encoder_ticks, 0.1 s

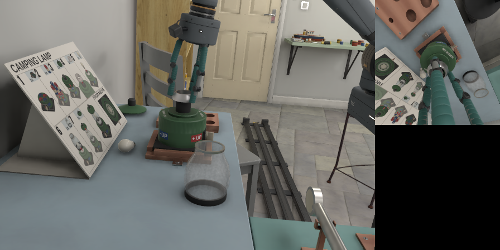R joints -51 60 39 70 -19 75 53, 634 61 161, 14 1 -99, -98 -11 -14, 60. Torso joints 758. Camera 590 985 406, 3 -94 -34, -100 -6 7
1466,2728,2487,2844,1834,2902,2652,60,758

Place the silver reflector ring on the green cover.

1453,2744,2503,2858,1848,2865,2662,52,758
